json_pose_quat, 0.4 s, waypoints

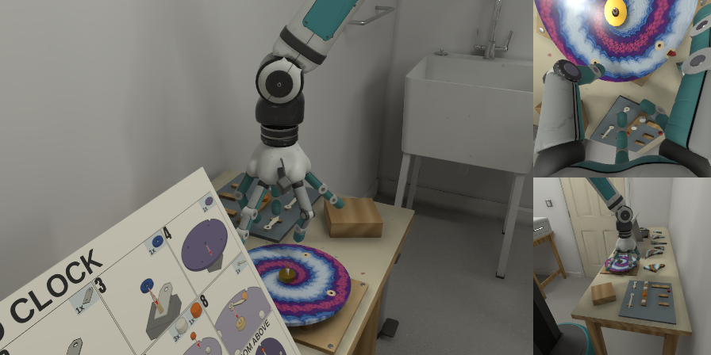R 549 247 79, 0 0 -100, 93 -36 0, 71, tips 0 -52 147, 112 -36 129, 22 31 140, -24 33 142, -111 -36 131. Base. Camera 192 906 524, 45 -78 -43, -86 -50 1
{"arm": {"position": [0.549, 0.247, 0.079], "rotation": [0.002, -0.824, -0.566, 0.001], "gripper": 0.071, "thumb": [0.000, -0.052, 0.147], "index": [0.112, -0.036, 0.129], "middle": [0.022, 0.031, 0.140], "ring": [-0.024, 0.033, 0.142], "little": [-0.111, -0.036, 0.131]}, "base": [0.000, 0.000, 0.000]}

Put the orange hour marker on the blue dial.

{"arm": {"position": [0.573, 0.216, 0.073], "rotation": [-0.001, -0.769, -0.639, 0.001], "gripper": 0.040, "thumb": [0.000, -0.034, 0.135], "index": [0.113, -0.037, 0.129], "middle": [0.013, 0.017, 0.132], "ring": [-0.014, 0.019, 0.132], "little": [-0.112, -0.037, 0.129]}}
